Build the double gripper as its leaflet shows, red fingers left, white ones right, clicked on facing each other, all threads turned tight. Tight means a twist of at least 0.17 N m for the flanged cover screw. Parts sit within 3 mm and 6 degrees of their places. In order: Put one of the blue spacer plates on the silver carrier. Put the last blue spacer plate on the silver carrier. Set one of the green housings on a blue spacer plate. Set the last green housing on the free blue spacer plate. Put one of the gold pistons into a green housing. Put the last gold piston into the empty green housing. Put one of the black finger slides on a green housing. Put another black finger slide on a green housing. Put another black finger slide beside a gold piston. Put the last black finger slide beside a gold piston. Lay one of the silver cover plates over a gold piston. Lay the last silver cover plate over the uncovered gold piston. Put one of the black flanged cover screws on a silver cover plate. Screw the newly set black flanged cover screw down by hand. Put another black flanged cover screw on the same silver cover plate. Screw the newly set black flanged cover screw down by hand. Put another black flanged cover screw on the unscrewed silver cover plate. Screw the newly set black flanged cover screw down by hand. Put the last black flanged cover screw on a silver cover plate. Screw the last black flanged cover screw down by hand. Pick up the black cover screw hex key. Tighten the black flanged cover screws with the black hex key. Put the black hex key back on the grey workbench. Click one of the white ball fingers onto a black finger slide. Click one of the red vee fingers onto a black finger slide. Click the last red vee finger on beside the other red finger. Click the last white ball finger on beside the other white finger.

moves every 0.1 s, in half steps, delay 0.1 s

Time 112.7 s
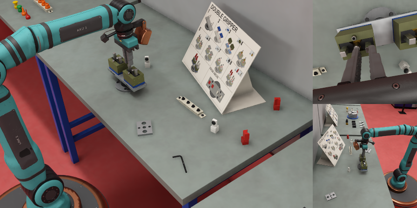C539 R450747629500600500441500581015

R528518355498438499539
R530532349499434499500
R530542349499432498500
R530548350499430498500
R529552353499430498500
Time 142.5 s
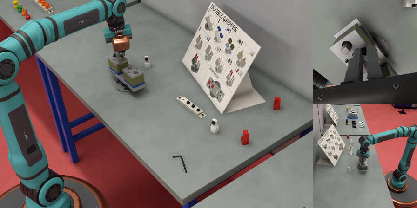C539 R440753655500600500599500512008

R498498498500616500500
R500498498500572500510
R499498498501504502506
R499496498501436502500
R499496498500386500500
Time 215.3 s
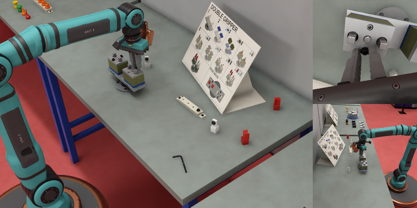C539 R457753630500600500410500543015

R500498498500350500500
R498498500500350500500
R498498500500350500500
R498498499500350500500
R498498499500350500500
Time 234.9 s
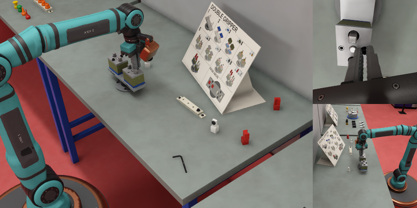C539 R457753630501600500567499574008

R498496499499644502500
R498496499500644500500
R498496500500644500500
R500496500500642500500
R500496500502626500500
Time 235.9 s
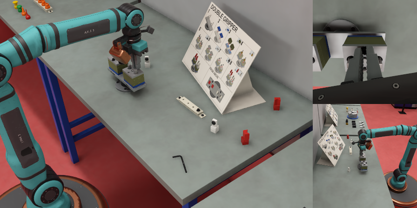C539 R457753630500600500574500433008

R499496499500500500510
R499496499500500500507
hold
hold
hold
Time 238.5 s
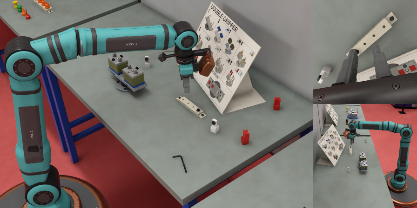C539 R508758590500600500486500599026

R541548465500434500500
R523536480500466500500
hold
hold
hold
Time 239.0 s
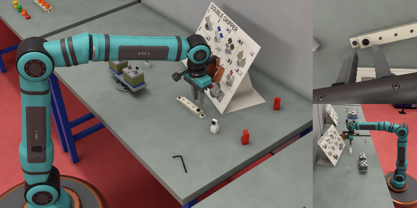C539 R517767583499600500444499583026

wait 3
R496498502
R495498504
hold
R496496502
hold
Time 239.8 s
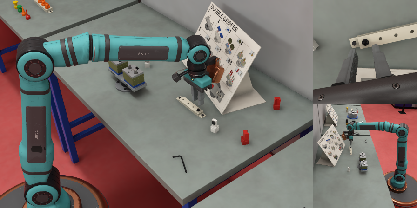C539 R516767583500600500444500583026

hold
R499518502
R499538502
R498550503
R498544503
R496530502
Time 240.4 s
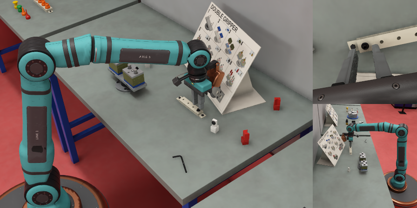C539 R517773583499600500444499583026

R497522501
hold
hold
R497500501
R497498501498500499474
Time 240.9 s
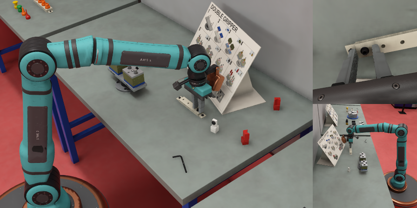C539 R517777584500600500443500583026

hold
hold
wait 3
R497490501
R497482501
R497472501
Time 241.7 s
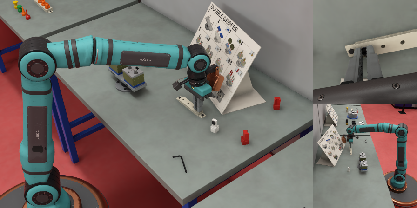C539 R517777584500600500444500583008

R496466502501496498500
R485450507501482498500
R473434515500462500500
R450422528500432500500
R432422540500404500500
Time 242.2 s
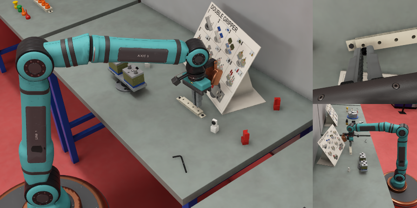C539 R515770584500600500437500578008

R416430549500386500500
R406438555501378502500
R403446556501376502500
R399452559501376502500
R398456560500376502500
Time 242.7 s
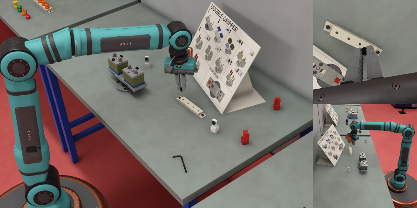C539 R500756594501600500401501515008

R398458559500376500500
R398460561500374502500
R397462561499374502500
R397462561499374502500
R396466560501374501500
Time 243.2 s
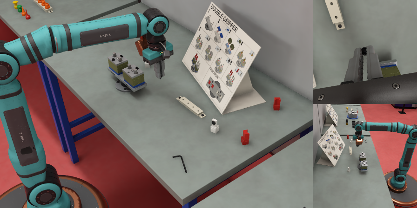C539 R480748606501600500425500434008

R395470560501376502500
R394478561501376502500
R396494562500376500500
R403512557500380500500
R425532544500408502500
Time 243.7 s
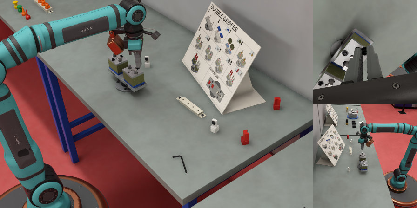C539 R459743618501600500503500400008

R450544527500440502500
R474536512
R489522504502488501500
hold
hold
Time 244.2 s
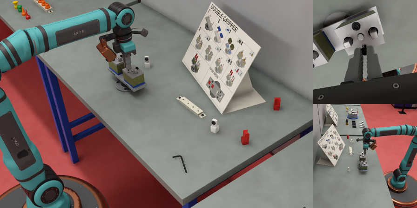C539 R449749624500600500545500410008

R498498499
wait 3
R499498497
hold
hold
R499506497
R499512497
R498518499
R498518499
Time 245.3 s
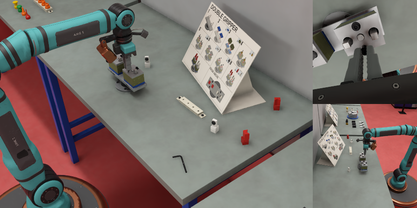C539 R449751624500600500545500411008

hold
R498506499
hold
hold
R498500499500544500500
R498500499500590500500
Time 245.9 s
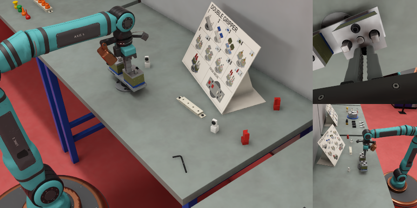C539 R449753624500600500545500411008

R499500497500628500500
R501500498500640500500
R500500498500644500500
R500500498500644500500
R499500498500646500500
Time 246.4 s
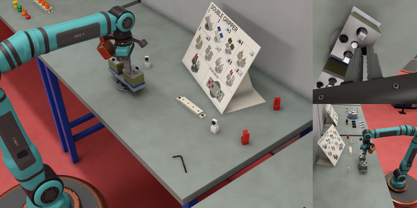C539 R449753624500600500471500404008

R499500498500646500500
R499500498500646500500
R498500499501644498500
R499500497501644498500
R499498498501644498500
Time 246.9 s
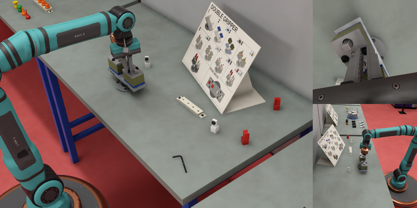C539 R449753624500600500404500474008

R498498498500646500500
R500498498500646500500
R499498498500644500500
R499498498500644500500
R499498499500644500500
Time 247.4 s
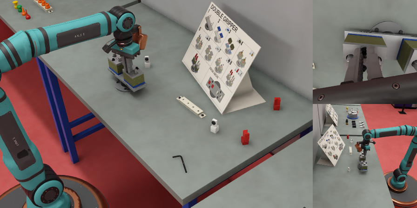C539 R449753624500600500426500568008

R498498499500644500500
R499498497498644499500
R498498498498644500500
R498498498498644500500
R498498498500644500500
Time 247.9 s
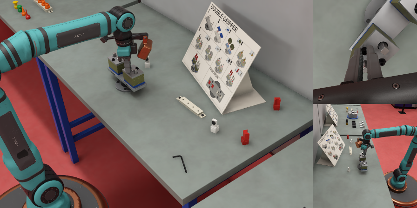C539 R449753624500600500517500598008

R497498499500644500500
R499498498500644500500
R499498499499644501500
R498498499500644500500
R498498499500644500500
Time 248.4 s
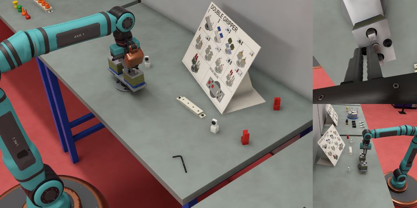C539 R449753624500600500592500538008

R498498500500644500500
R498498498500644500500
R500498498500616500500
R499498498500572500510
R499498498500504500506
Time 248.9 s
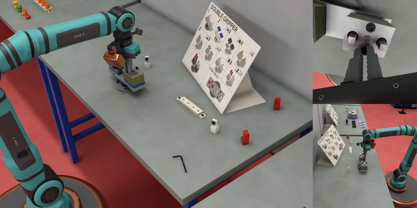C539 R449753624500600500583500444008

R499498498500438500500
R499498498500386500500
R497498500500360500500
R497498499500352500500
R498498500500350500500
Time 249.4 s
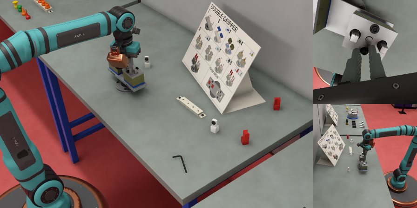C539 R449753624500600500597500477014

R498498500500350500500
R498498500500350500500
R498498499500350500500
R499496497500350500500
R499498499500350500500
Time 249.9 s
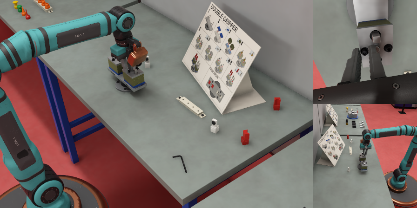C539 R449753624500600500569500572014

R499498498500350500500
R497498499502350499500
R498498498502350500500
R498498498502350500500
R499498498500350500500
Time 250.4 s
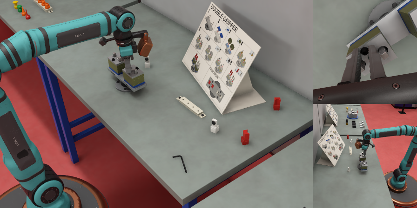C539 R449753624500600500472500596014

R500498500500350500500
R498498499500350500500
R499498498500350500500
R499498498500350500500
R500498498500350500500
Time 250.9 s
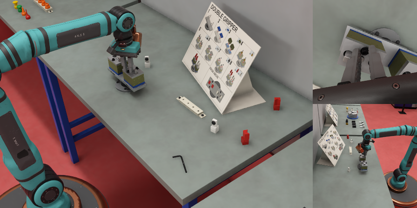C539 R449753624500600500403500524014

R498498500500350500500
R498498500500350500500
R498498499500350500500
R498498499500350500500
R499498499500370500500
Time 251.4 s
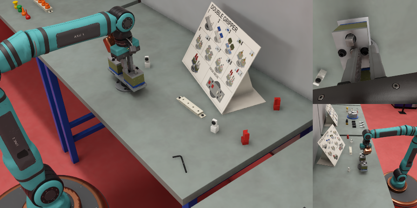C539 R449753624500600500431500428014

R499498498500414500500
hold
hold
hold
hold
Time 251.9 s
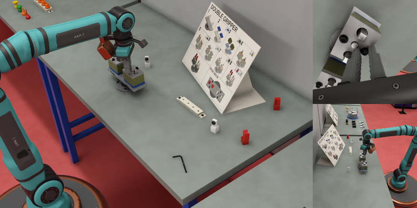C539 R449753624500600500482500402014

R498498498500546500486
R498498498500592500500
R498498498500632500500
R497498499500646500500
R499498498500650500500
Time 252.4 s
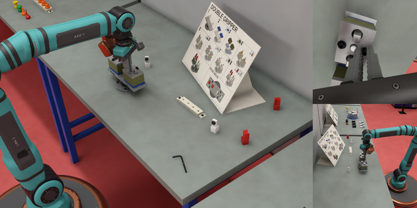C539 R449753624500600500447500415008

R499498499500650500500
R498498499500650500500
R498498499500650500500
R498498500502650500500
R498498500502650498500
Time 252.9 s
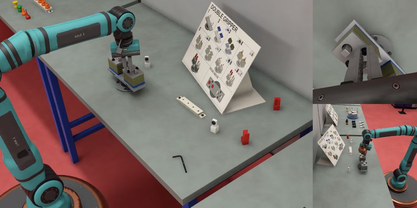C539 R449753624500600499400500503008

R500498498501650498500
R499498498499650498500
R499498498500650500500
R498498499500650500500
R498496499500652500500
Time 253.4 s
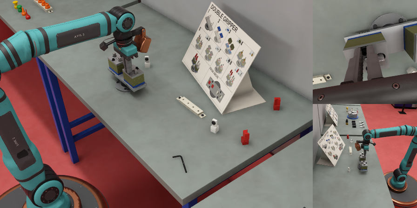C539 R449753624500600500452500588008

R501496498500652500500
R500496498500650500500
R500496498500650500500
R499496498500650500500
R499496498498650501500
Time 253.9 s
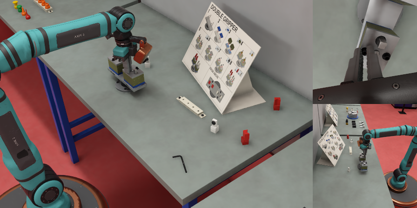C539 R449753624500600501552500585008

R499496499500650500500
R499496497500650500500
R499496497500650500500
R498496498500650502500
R498496498500648502500
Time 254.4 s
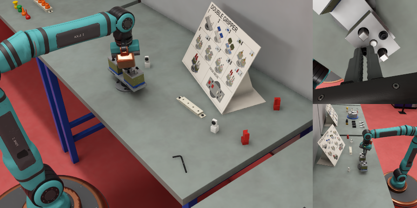C539 R449753624501600501600499497008

R500496498500612502500
R499496498500564500510
R499496498500490500506
R499496498500424500500
R499498498500378500500
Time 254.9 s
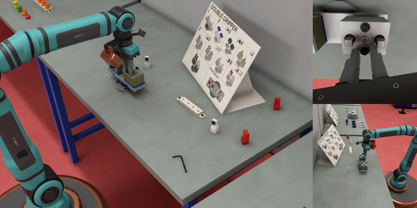C539 R449753624500600500576500436017

R499498498500356500500
R497498499500352500500
R498498498500350500500
R498498500500350500500
R498498500500350498500
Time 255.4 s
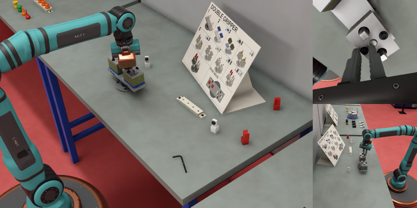C539 R449753624500600500598500522014

R498498499501350498500
R498498499500350497500
R499498498499350498500
R499498498500350500500
R497498499500350500500
